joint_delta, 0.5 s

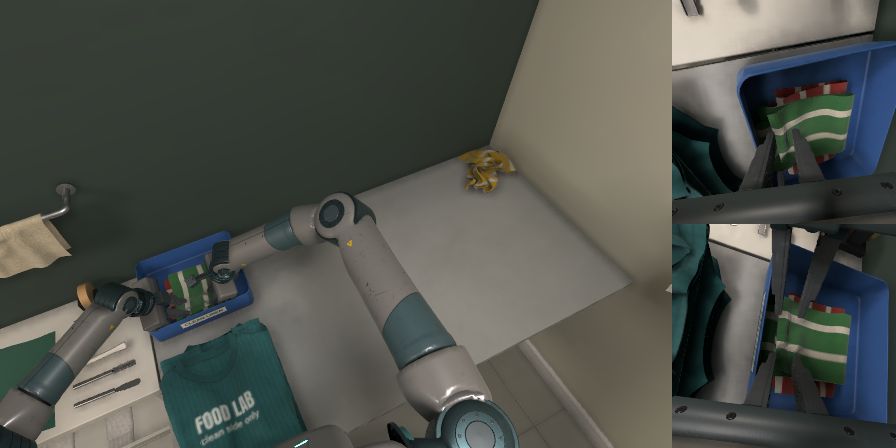R joints 93 6 -125 75 -87 34 -21, 722 77 69, 25 32 -91, 96 -1 27, 26. L joints 66 37 -77 86 -106 62 -47, 722 169 68, 25 -33 -91, 96 -1 27, 26. Torso joints 784. Base. Camera 54 -48 1119, 56 -23 -79, -42 -91 -4

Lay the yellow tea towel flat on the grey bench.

R563517530528548591483504 L569508503523523595526505 B500500500
